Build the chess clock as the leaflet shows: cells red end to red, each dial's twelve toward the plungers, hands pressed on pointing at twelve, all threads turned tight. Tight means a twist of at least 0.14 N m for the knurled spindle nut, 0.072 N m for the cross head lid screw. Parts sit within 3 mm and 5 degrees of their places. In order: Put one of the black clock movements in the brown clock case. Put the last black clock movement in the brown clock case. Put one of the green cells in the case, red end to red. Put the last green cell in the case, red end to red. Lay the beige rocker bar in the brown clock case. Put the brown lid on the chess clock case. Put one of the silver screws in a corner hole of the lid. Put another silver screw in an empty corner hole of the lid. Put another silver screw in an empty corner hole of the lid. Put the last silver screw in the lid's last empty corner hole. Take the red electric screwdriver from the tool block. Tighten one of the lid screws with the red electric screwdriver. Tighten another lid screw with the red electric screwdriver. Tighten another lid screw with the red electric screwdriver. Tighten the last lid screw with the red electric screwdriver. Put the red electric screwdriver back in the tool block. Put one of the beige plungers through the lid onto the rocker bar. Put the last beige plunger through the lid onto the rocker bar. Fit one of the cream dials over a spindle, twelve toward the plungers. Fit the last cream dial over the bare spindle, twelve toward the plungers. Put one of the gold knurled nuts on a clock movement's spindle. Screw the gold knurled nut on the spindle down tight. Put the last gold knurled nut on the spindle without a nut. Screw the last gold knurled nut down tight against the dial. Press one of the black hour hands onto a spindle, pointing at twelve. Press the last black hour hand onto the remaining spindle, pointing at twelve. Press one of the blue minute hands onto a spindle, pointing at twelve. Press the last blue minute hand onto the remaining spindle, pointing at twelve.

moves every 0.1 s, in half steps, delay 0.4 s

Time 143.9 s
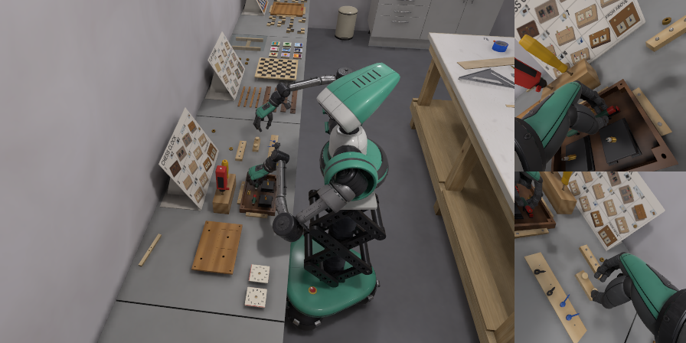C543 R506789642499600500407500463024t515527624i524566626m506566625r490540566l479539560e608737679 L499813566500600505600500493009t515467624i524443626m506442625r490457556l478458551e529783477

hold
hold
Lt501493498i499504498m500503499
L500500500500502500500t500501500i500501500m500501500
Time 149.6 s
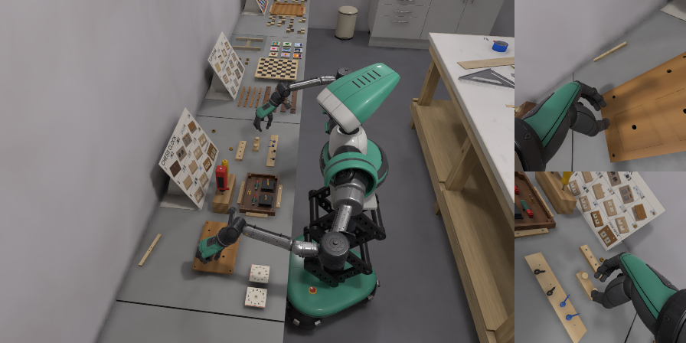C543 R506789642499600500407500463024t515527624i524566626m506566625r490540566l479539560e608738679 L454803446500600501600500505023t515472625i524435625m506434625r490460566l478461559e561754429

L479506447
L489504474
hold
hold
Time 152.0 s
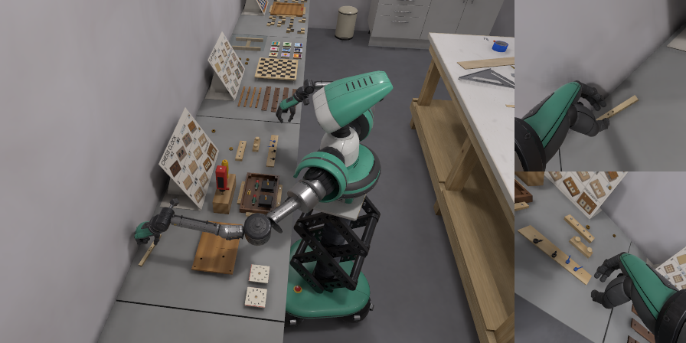C543 R535789660500600501400500499024t515527624i524566626m506566625r490540566l479539560e643738659 L395806473500600500595500470023t515472625i524435625m506434625r490460566l478461559e501758452

hold
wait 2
L493512500
L484524500
L482532502500498500500
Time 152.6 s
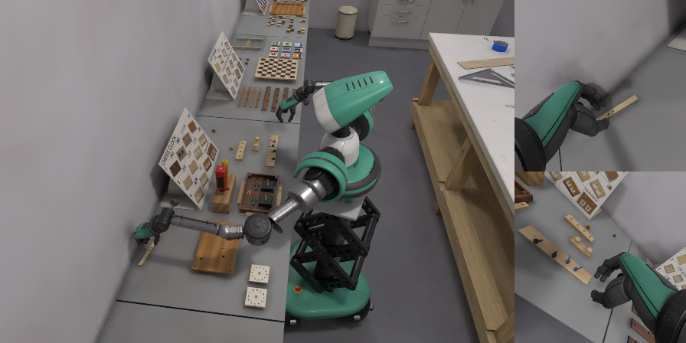C543 R534789660500600501400500499024t515527624i524566626m506566625r490540566l479539560e643738659 L395806472500600500595500470023t515472625i524435625m506434625r490460566l478461559e501758452

L485532502
L491530501
L497528499
L500528500
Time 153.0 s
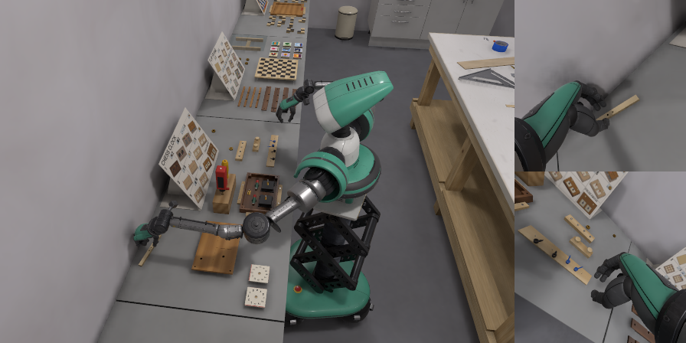C543 R534789660500600501400500499024t515527624i524566626m506566625r490540566l479539560e643738659 L393811473500600500596500471023t515472625i524435625m506434625r490460566l478461559e499760455

L500524500
L500514500
hold
L500500500
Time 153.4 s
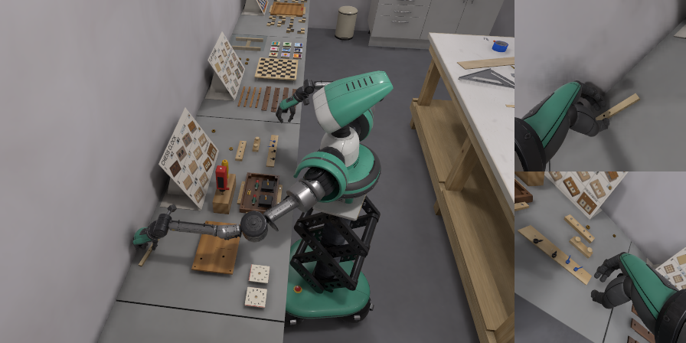C543 R534789660500600501400500499024t515527624i524566626m506566625r490540566l479539560e643738659 L392817473500600500596500471023t515472625i524435625m506434625r490460566l478461559e498762458

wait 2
L500500500
L500502500
L500504500
Lt500496500i500502500m500503500
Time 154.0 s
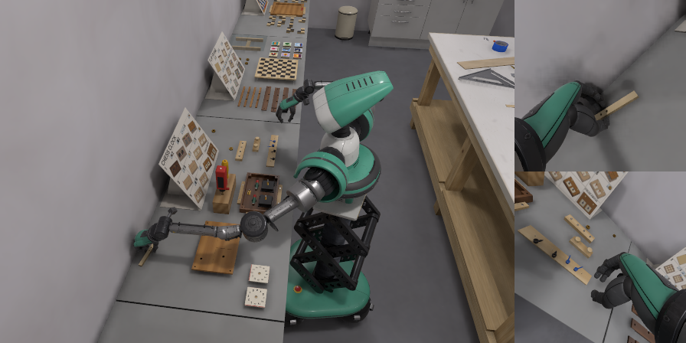C543 R534789660500600501400500499024t515527624i524566626m506566625r490540566l479539560e643738659 L392819473500600500596500471023t515472625i524435625m506434625r490460566l478461559e498763459

Lt500494500i500504500m500505500
L500502500500502500500i500504500m500505500
Lt500494500i500504500m500505500
L500502500500500500500t500494500i500504500m500505500
L500502500500498500500t500497499i500505500m500502500
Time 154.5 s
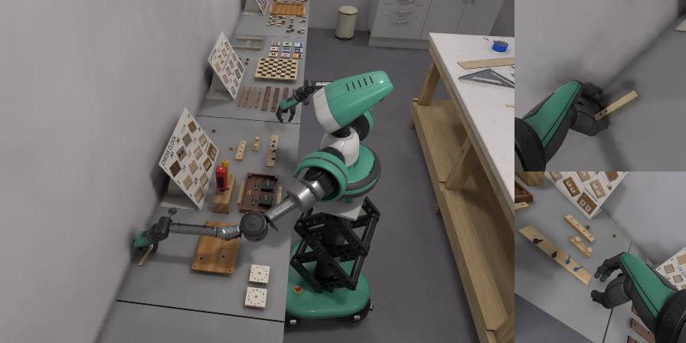C543 R535789660500600501400500499024t515527624i524566626m506566625r490540566l479539560e643738659 L392819473500600500596500471018t515469625i524437625m506437625r490460566l478461559e498763459

Lt500495499i499501500m500502499
Lt501490497i499502499m500504498r500500499l500499499
Lt502485495i499504498m500506497r500500497l501500497
L500498500t502484495i499505498l501499497
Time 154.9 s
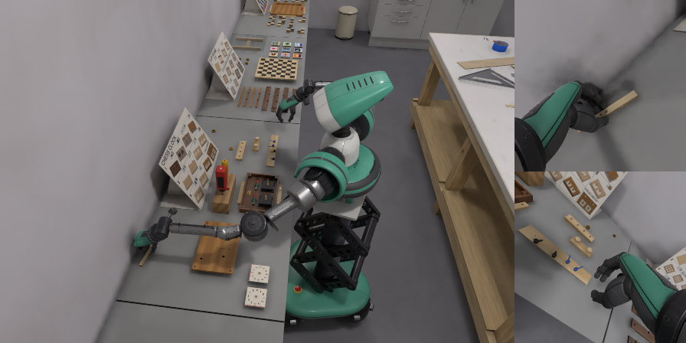C543 R535789660500600501400500499024t515527624i524566626m506566625r490540566l479539560e643738659 L392819473500600500596500471011t515467625i524441626m506441626r490460566l478461559e498763459

L502478503t501486495i499506498m499507497r500500497
L504450507r500500497l501500498
L513418520r500500497l500500498
L525398536t501487496r500500497l500500498
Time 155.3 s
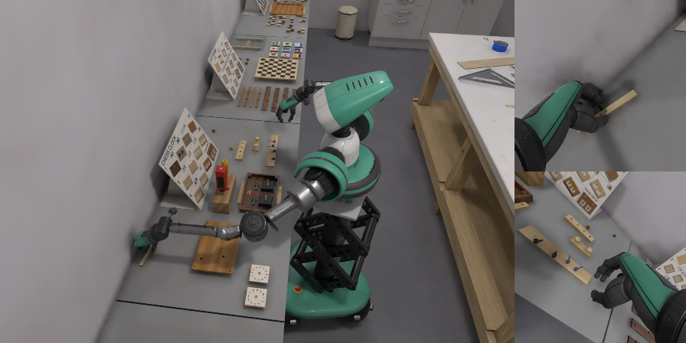C543 R534789660500600501400500499024t515527624i524566626m506566625r490540566l479539560e643738659 L392819473500600499596500471009t515465625i524440625m507441626r490460563l479460557e498763459

L535390554500502500500
L542392568r500499497l500499498
L550402582501504497500
L556414592501504497500
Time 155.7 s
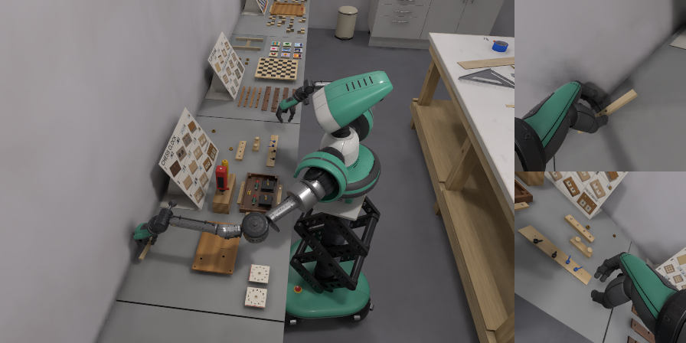C543 R534789660500600501400500499024t515527624i524566626m506566625r490540566l479539560e643738659 L395802478499600500596500471009t515465624i524440625m506441625r490460560l479460554e500759454

L560426602501504497500r499499499l500499498
L562436605e491488508
L565446610502504499500e487490513
L567454614500506500500r500499499
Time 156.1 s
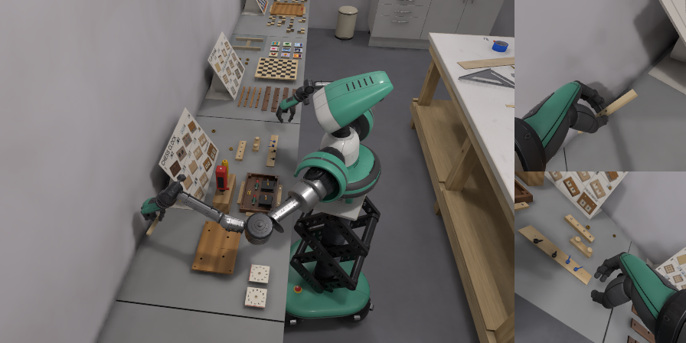C543 R534789660500600501400500499024t515527624i524566626m506566625r490540566l479539560e643738659 L404784493500600500595500469009t515465624i524440625m506441625r491459557l479459552e502754450

L569464617
L568470615501504497500
L569478617501504497500
L569484617499504498500
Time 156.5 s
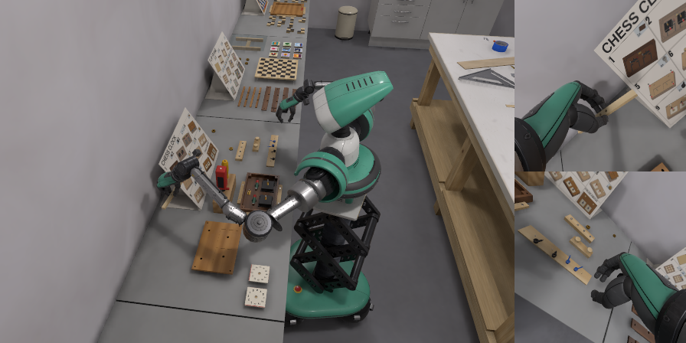C543 R534789660500600501400500499024t515527624i524566626m506566625r490540566l479539560e643738659 L417772515499600500594501467009t515465624i524440625m506441625r490458557l478458551e500753452

L570490619499504498500e467502565
L570496619500504500500
L569504617500504500500
L569512617502504499500
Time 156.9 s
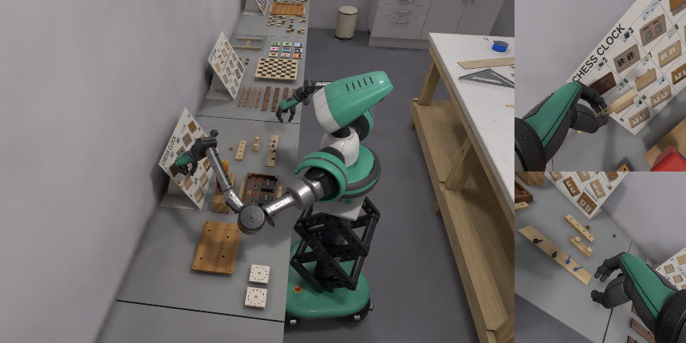C543 R534789660500600501400500499024t515527624i524566626m506566625r490540566l479539560e643738659 L432767539500600500593500464009t515465624i524440625m506441625r490458556l478458551e493754463

L568516618502504499500
L568522618500504500500
L567532614500504500500e491506592
L566542612e498508588
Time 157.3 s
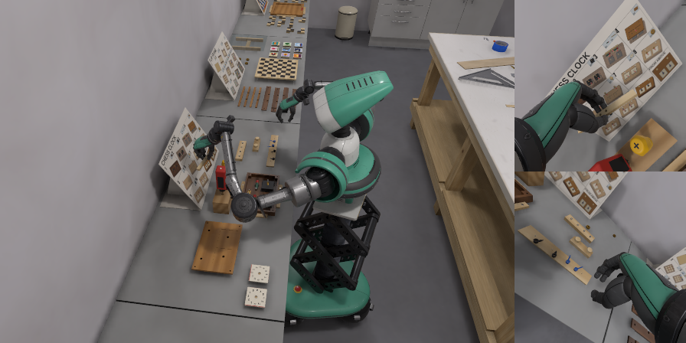C543 R534789660500600501400500499024t515527624i524566626m506566625r490540566l479539560e643738659 L449768567500600500592500461009t515465624i524440625m506441625r490458556l478458551e488756478

L564552608500502500500
L561562603500502500500
L552570588
L542572573
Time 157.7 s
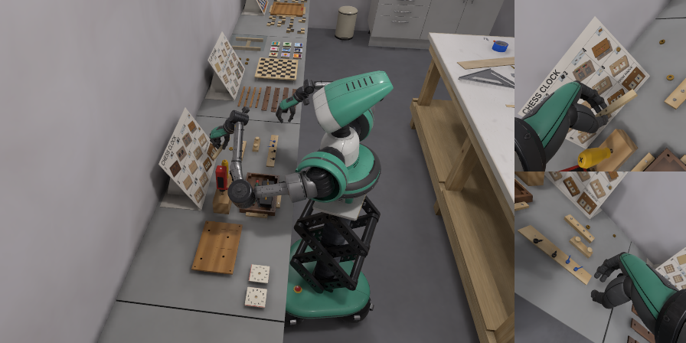C543 R534789660500600501400500499024t515527624i524566626m506566625r490540566l479539560e643738659 L461774588500600500591500460009t515465624i524440625m506441625r490458556l478458551e486757497

L529562548t500488496r500499500
L518546529
L507524512
hold
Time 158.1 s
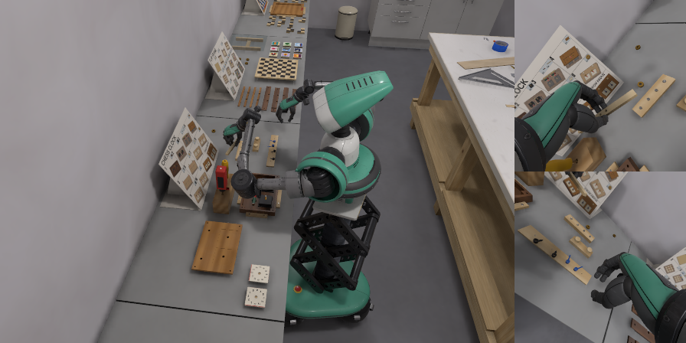C543 R534789661500600501400500499024t515527624i524566626m506566625r490540566l479539560e643738659 L472788606500600499591500459009t515465624i524440625m506441625r490458556l478458551e489763513

hold
hold
B493501509
B481504526
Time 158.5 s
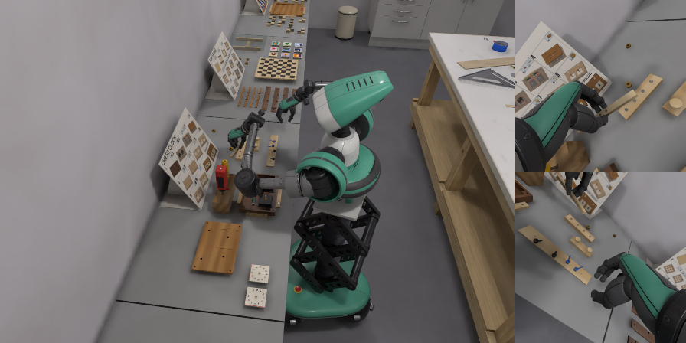C543 R534789660500600501400500499024t515527624i524566626m506566625r490540566l479539560e643738659 L475794610500600500591500459009t515465624i524440625m506441625r490457556l478458551e491765516

B468506544
B458507557
B452507565
B451507567
B455506562
